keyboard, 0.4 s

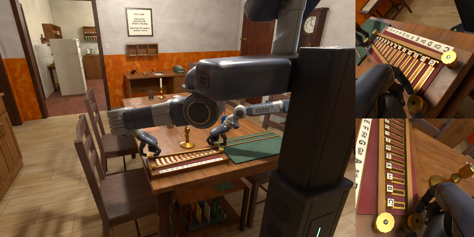R 212 566 1010, 1 100 0, -99 1 17, 19, tips 16 23 107, 17 70 107, 7 44 65, -10 41 57, -22 41 53. L -151 565 907, 0 100 0, -100 0 6, 20, tips 18 -22 107, 17 -70 108, 7 -44 65, -10 -41 58, -22 -40 53. Base. Camera 1375, -1 36 93, 100 1 0

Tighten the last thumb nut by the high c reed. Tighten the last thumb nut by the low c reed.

R> a2 r1 s1 q35 x1 thumb 1 1 -1 middle -1 1 6 ring 0 0 5 little 1 -2 2 L> a3 q35 x1 thumb -1 -3 -1 middle 0 0 4 ring 0 2 4 little 1 1 3
